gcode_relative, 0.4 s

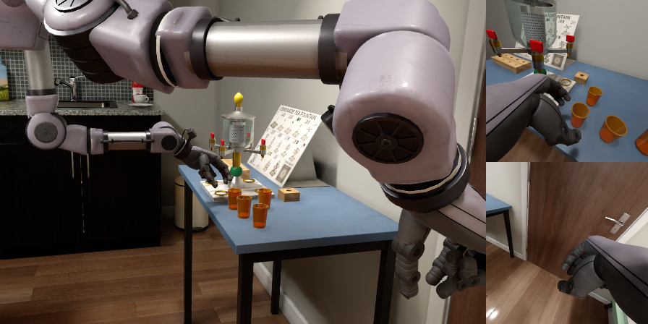R 467 -707 236, 3 26 -96, 100 2 4, 19, tips 14 30 125, 22 64 125, 5 63 125, -11 40 66, -27 38 60. L 530 246 86, 44 -47 -77, -73 -68 0, 58, tips 15 -10 124, 24 -83 125, 5 -83 125, -11 -40 66, -27 -38 59. Base. Camera 160 -1033 440, 32 92 -21, 95 -32 3

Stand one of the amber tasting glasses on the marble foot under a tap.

T2 G91 G1 X14.2 Y-5.4 Z0.7 A0.0 B0.0 C0.0 S58.1
